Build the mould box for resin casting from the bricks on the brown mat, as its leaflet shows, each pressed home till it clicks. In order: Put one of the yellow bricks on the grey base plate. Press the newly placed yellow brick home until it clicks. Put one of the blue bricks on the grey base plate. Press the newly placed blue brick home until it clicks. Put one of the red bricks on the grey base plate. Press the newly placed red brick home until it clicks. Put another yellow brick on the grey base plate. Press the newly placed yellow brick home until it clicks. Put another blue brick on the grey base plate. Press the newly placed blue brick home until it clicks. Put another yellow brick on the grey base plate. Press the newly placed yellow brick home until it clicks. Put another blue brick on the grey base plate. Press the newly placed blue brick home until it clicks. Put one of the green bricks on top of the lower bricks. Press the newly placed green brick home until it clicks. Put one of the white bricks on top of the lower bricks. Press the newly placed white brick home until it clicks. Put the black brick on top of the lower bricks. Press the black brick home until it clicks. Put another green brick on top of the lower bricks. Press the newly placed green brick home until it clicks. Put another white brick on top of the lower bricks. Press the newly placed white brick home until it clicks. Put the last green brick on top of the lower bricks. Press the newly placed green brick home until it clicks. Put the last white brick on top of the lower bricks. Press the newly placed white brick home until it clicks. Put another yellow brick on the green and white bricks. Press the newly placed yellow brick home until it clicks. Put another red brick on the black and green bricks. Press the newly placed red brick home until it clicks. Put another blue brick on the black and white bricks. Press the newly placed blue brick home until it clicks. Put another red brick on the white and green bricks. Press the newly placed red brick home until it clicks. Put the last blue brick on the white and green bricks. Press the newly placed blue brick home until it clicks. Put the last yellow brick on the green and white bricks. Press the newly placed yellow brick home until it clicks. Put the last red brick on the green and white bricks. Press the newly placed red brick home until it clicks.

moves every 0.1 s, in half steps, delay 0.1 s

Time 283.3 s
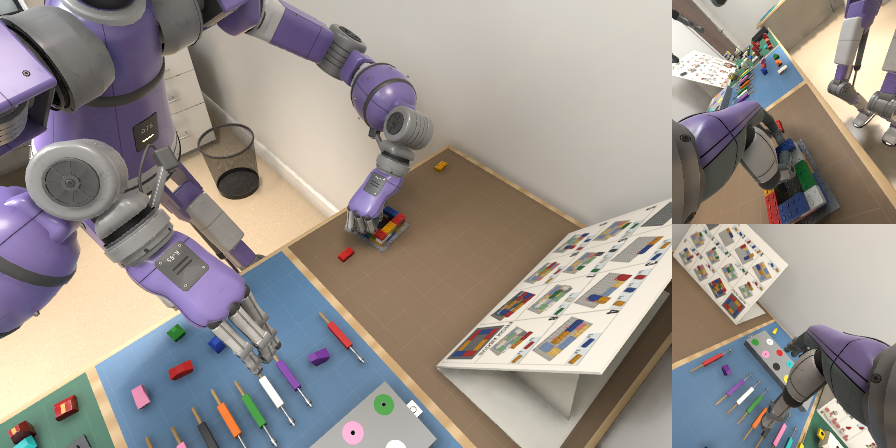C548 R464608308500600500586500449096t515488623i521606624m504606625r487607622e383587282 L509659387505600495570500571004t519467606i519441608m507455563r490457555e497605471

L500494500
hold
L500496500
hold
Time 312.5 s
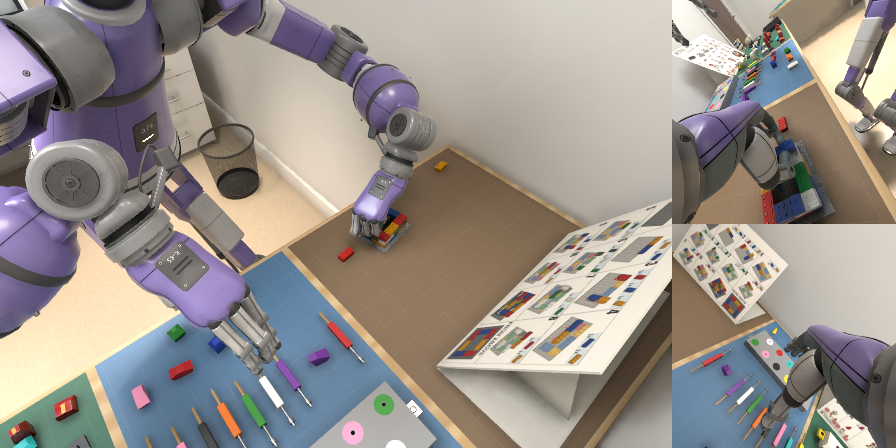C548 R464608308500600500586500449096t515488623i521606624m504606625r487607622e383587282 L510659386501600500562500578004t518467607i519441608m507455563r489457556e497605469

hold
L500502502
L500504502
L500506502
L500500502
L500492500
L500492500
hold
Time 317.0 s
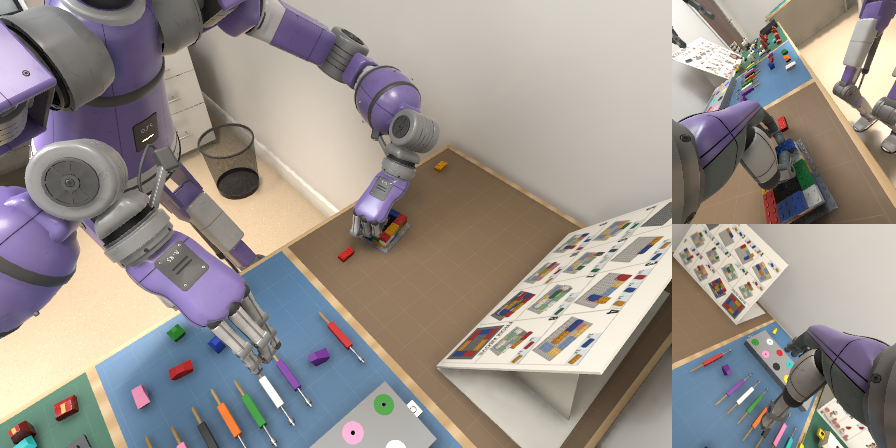C548 R464608308500600500586500449096t515488623i521606624m504606625r487607622e383587282 L511659386501600499565500576004t519467606i519441607m507455563r489457556e498605468

L500500500
L500496500
L500496500500498500500
L500498498
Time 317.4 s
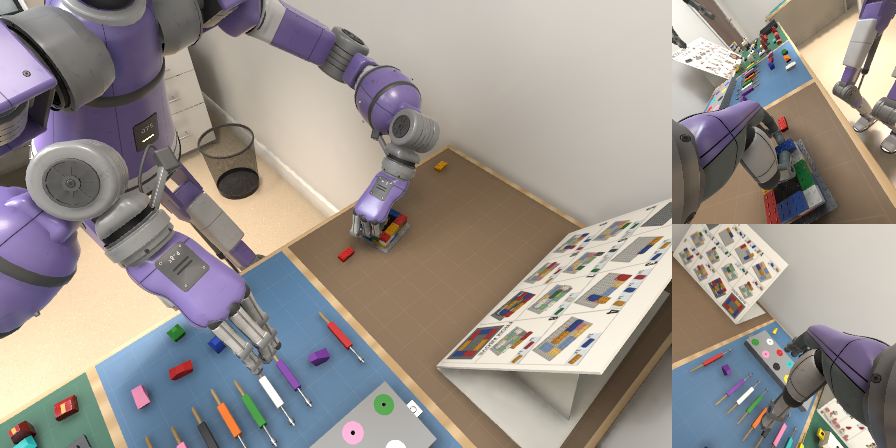C548 R464608308500600500586500449096t515488623i521606624m504606625r487607622e383587282 L511659386501600500565500576004t519467606i519441608m507455563r489457556e498605468

L498502499500498500500
L500504498
L500506500
L500506500
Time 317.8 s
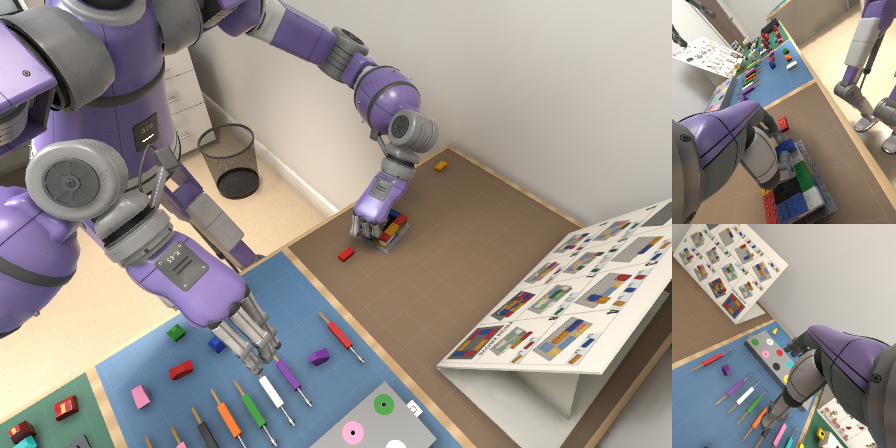C548 R464608308500600500586500449096t515488623i521606624m504606625r487607622e383587282 L510659385501600499564500577004t519467606i519441608m507455563r489457556e498605468

hold
L500506500
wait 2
L500502502
L500498502
L500498500500498500500
L502498500
L502500500
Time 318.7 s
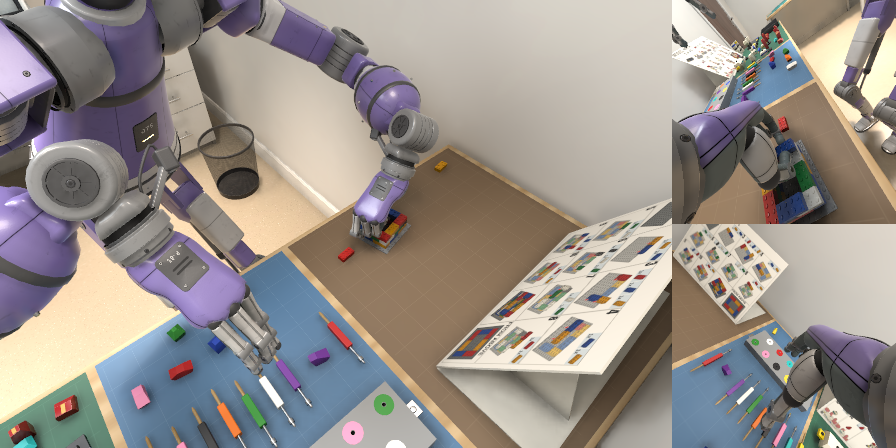C548 R464608308500600500586500449096t515488623i521606624m504606625r487607622e383587282 L510659386501600499563500577004t519467606i519441608m507455563r489457556e498605468

L502502500
L500506500
L500508500
hold
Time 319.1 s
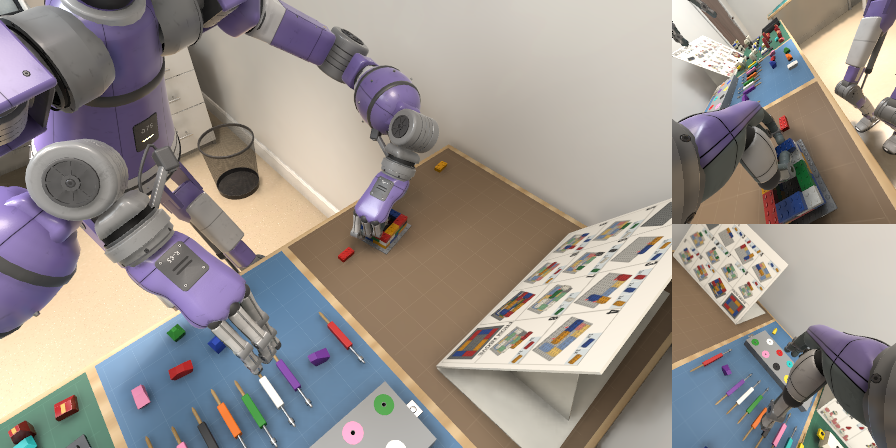C548 R464608308500600500586500449096t515488623i521606624m504606625r487607622e383587282 L511659385501600499563500578004t519467606i519441608m507455563r489457556e497606468

hold
L500498500
L498492500
L500492500
hold
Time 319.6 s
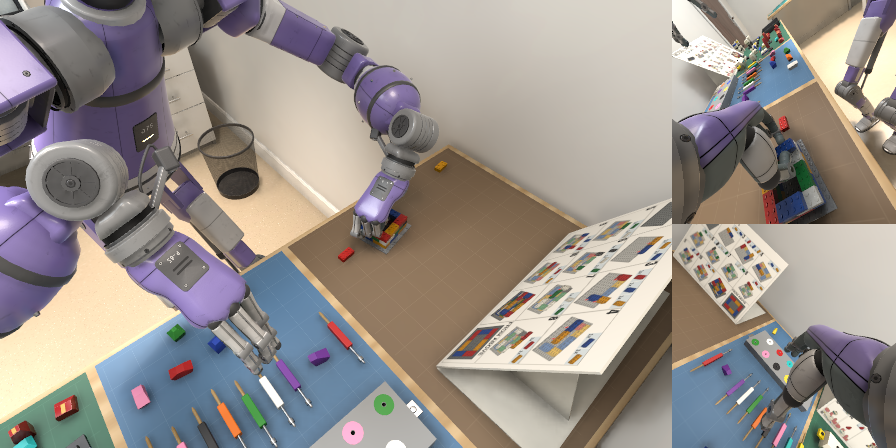C548 R464608308500600500586500449096t515488623i521606624m504606625r487607622e383587282 L511659386501600499563500578004t519467606i519441608m507455563r489457556e498605468

hold
hold
L500504500
L500508500
L498510500
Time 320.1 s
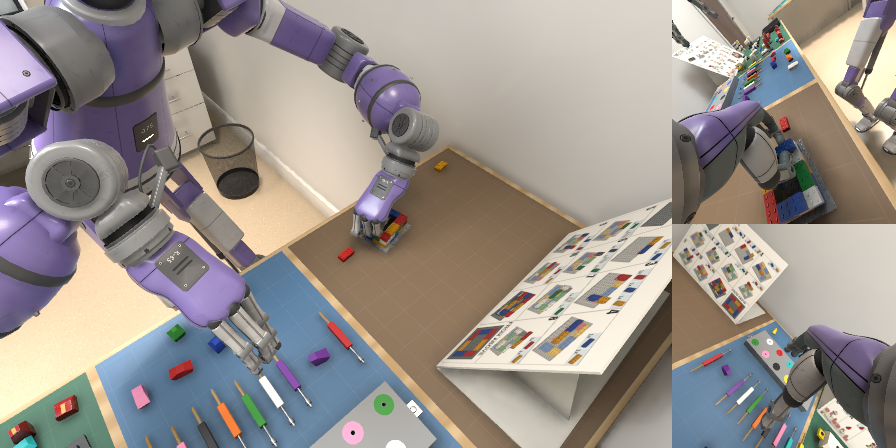C548 R464608308500600500586500449096t515488623i521606624m504606625r487607622e383587282 L511659386501600499563500578004t519467606i519441608m507455563r489457556e498605468

L500508500
L500508500
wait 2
L500502500t500496498i500504498
L500498500t499500500i500501500
L500498500t500501500i500499500
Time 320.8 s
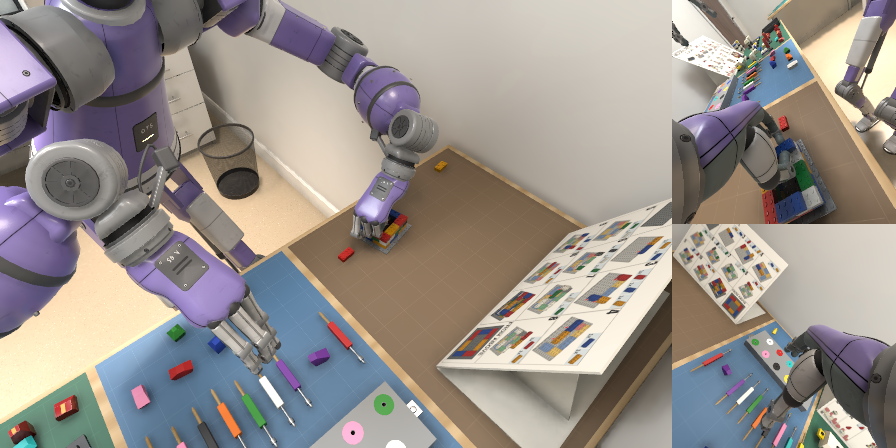C548 R464608308500600500586500449096t515488623i521606624m504606625r487607622e383587282 L511659386501600499563500578005t519467606i519441608m507455563r489457556e497606468

L500496500t500502501i500498500
L500484500t500503500i500498500
L500472500i500498500
L500478500i500498500m500501502r500501502
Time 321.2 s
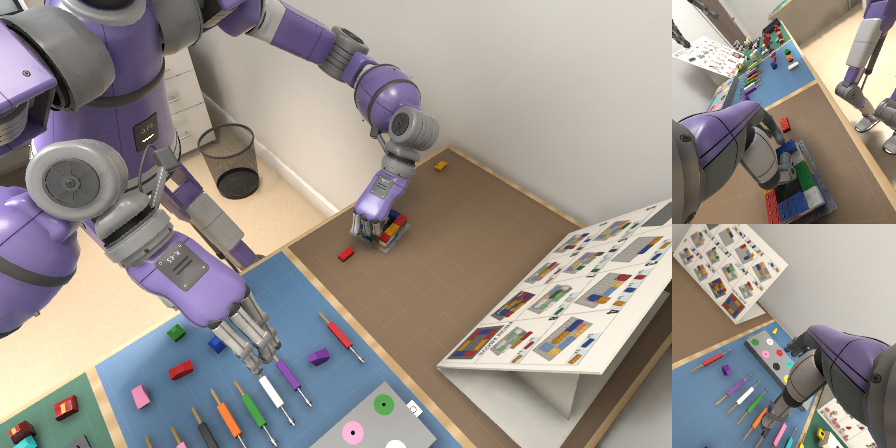C548 R464608308500600500586500449096t515488623i521606624m504606625r487607622e383587282 L511657385501600499563500578008t518470607i519438608m507455563r489457556e498605468

Lm500501506r500501505
Lt499500500i499499500m500502507
Li499499500m500501507r501501505
L500500500500492500500t499497500i500503500m499500506r501502506
